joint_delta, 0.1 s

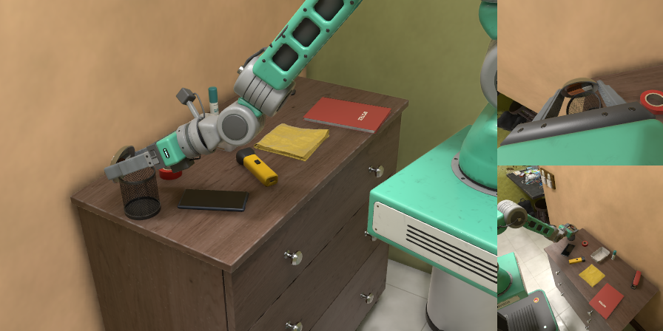R joints -22 21 55 74 -13 -34 1, 656 310 817, 76 51 -41, 46 -86 -22, 77. Torso joints 486. Camera -249 813 1396, 64 -58 -51, -69 -72 -4

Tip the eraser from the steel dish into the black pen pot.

R501505499497499506501490
